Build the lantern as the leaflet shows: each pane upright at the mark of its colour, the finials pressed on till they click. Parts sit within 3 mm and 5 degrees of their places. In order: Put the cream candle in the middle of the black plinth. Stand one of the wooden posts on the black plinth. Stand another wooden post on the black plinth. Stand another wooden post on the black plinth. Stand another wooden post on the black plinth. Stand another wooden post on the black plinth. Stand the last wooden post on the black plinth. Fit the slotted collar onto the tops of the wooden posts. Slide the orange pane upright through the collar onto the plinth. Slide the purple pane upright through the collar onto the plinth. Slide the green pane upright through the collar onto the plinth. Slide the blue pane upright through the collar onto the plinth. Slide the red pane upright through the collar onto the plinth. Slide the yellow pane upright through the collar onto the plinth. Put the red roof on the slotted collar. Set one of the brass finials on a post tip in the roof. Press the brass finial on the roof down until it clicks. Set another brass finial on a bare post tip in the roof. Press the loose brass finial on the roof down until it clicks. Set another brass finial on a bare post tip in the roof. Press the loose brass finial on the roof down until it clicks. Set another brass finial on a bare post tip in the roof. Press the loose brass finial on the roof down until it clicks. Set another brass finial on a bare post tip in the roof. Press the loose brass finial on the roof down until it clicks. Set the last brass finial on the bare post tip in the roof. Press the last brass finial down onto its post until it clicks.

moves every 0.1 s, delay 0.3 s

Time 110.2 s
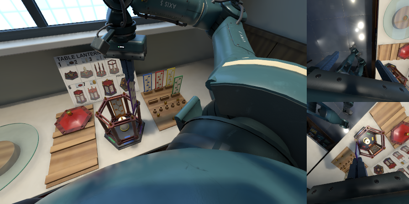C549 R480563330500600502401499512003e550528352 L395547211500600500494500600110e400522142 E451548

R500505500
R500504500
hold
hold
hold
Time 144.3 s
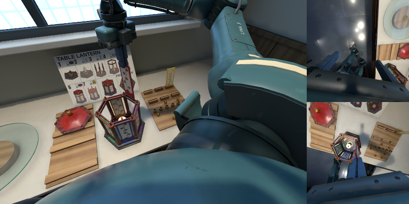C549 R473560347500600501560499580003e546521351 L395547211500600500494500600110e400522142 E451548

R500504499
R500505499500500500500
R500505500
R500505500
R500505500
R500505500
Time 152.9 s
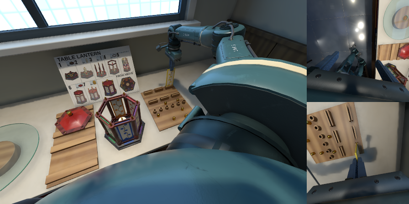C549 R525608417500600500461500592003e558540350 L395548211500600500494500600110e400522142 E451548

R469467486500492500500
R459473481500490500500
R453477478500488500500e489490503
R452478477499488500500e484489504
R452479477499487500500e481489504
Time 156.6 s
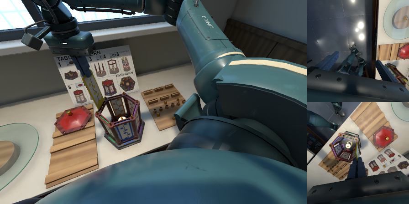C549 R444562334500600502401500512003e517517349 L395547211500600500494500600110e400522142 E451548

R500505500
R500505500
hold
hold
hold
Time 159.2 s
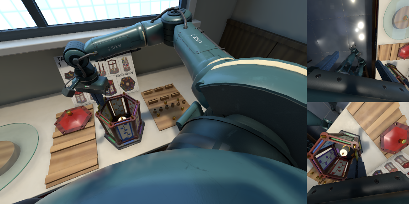C549 R444598334500600502401499512003e516532352 L395547211500600500494500600110e400522142 E451548

R500505500
R500504500
hold
hold
R500500500500499500535
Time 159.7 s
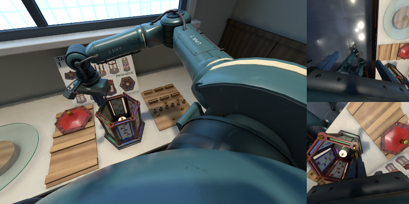C549 R444601334500600502401499512003e516533352 L395547211500600500494500600110e400522142 E451548

hold
hold
hold
hold
hold
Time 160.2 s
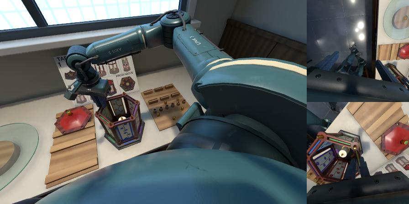C549 R443601334499600502401499511022e516533352 L395547211500600500494500600110e400522142 E451548

R500498500
R500488500
R499478500500501500500
R493480500498506500500
R487488501496512500500
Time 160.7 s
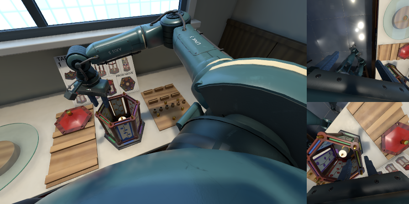C549 R444600334500600502401499512038e516532352 L395547211500600500494500600110e400522142 E451548

R483498502495514501500
R482505503495514501500
R483508502495514502500
R483509502496515502500e490503497
R484509502496515502500
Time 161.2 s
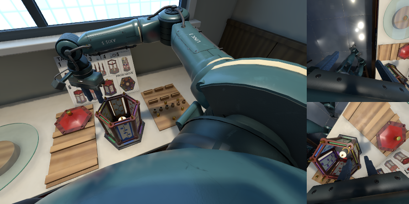C549 R438594335499600496404500528038e512532351 L395547211500600500494500600110e400522142 E451548

R485509503496514503500
R485509502496514503500
R485509502496514503500
R485508502496514503500
R486508503497515504500
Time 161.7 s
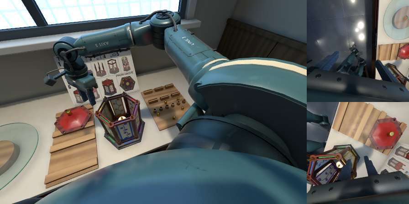C549 R429598336493599489415500552038e508534350 L395546211500600500494500600110e400522143 E451548

R486509502497515504500
R486509502497514504500
R486508502497514504500
R486508503497514504500
R486508503497514504500
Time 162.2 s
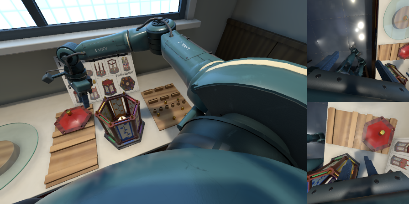C549 R421602337484597485432500573038e505538349 L395546211500600500494500600110e400522142 E451548

R486508503498514505500
R485508503498514505500
R485508503498514505500
R485508504498515505500
R486508504499515505500
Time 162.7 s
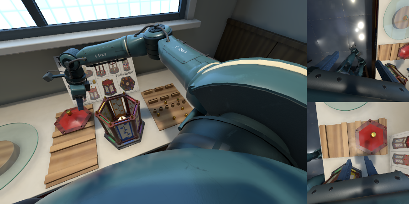C549 R414606338472595486453500588038e503542348 L395546211500600500494500600110e400522142 E451548

R486508504499514505500
R486508504499514505500
R485508504499514505500
R485508504500514505500
R485508504500514505500
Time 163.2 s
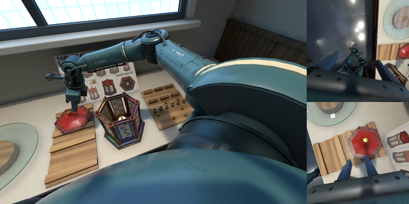C549 R406611340461592491478500597038e501545347 L395546211500600500494500600110e400522142 E451548

R485509504500514505500
R485509505501515505500
R484509505501515506500e488501493
R483509505501514506500
R483510505501514505500
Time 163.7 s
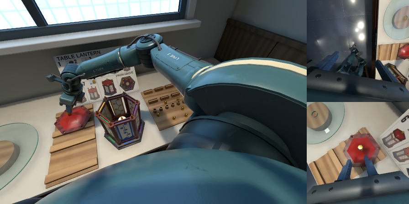C549 R398615342452588502504500600038e496547345 L395546211500600500494500600110e400522142 E451548

R484510505501514504500
R485508505502512504500
R491505503501507503500
R497502501
hold
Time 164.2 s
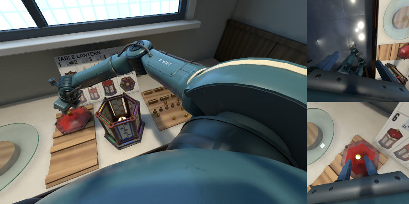C549 R389621345447583516530500596038e489551339 L395547211500600500494500600110e400522142 E451548

hold
R497510501500501500500
R495519501
R497522500499500499500
R499517501
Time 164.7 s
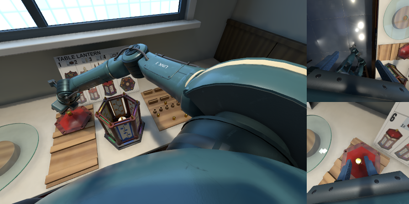C549 R387622345446582519534500594038e487552338 L395547211500600500494500600110e400522142 E451548

R500510500500500500500
hold
hold
hold
hold
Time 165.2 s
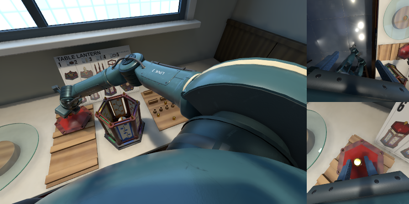C549 R386631346446582519534501594038e485557335 L395547211500600500494500600110e400522142 E451548

R500500500500500500462
hold
hold
hold
hold
hold
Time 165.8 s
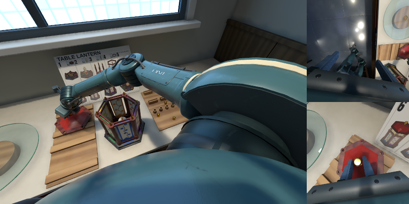C549 R386631346446582519534501594022e485557335 L395547211500600500494500600110e400522142 E451548

R500494500
R500483500500499500500
R500469500500496500500
R502459499500492500500
R504452499500489501500
R508448499500487501500
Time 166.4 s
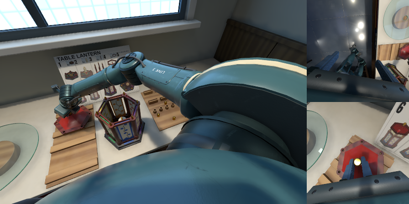C549 R386626345446582518533501594021e487553337 L395547211500600500494500600110e400522142 E451548

R513447498500485500500
R519448498500484500500e528474517
R526452499500483500500
R533456499500482500500
R540463498500482500500
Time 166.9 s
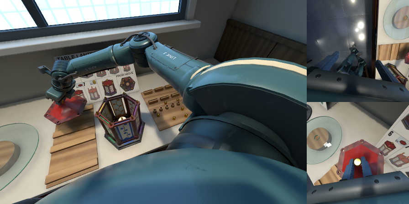C549 R391601345444582506511500599021e498540346 L395547211500600500494500600110e400522142 E451548

R546469498500482500500
R550476499500482500500
R553483499500482501500
R555490499499483500500
R556495499499483500500
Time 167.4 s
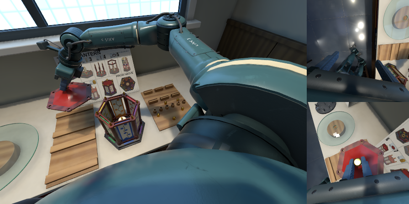C549 R411581344444582488479499598021e520534353 L395547211500600500494500600110e400522142 E451548

R556499499500483500500
R555502499500484500500
R551504499500486500500
R544506499500489500500
R536507499500491499500
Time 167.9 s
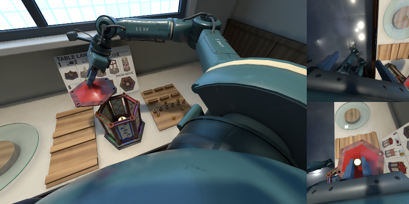C549 R440577344450582472450499587021e546537353 L395547211500600500494500600110e400522142 E451548

R528505500499493500500
R519503500499496500500
R509501500
hold
hold
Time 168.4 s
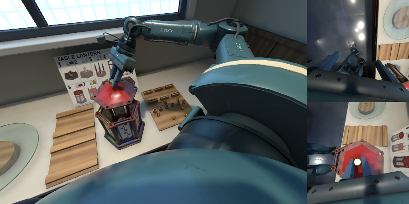C549 R460580344455581464436499577021e559539350 L395547211500600500494500600110e400522142 E451548

R500500491
R499500482500499500500
R499501474
R499502473500499499500e500496500 Le500500500
R499506479500500499500
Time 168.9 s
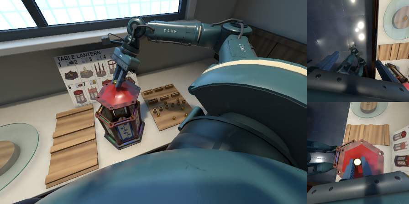C549 R461580341455582463435499576021e560539350 L395547211500600500494500600110e400522142 E451548

R499508487
R501506493
R501501498
R500499500
hold
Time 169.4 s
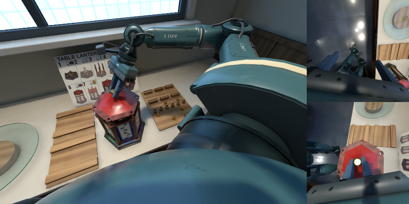C549 R460583331457582463435499576021e560539350 L395547211500600500494500600110e400522142 E451548

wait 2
R500500500
R501502500
R501504500
R501504500
R500504500
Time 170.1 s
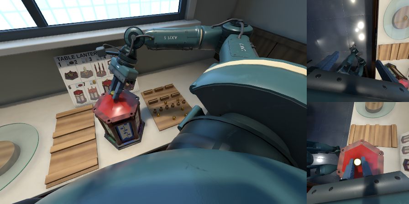C549 R460583331457582463435499576021e560539350 L395547211500600500494500600110e400522142 E451548

R500505500
R500505500
R500504500
R500504500
R500504500
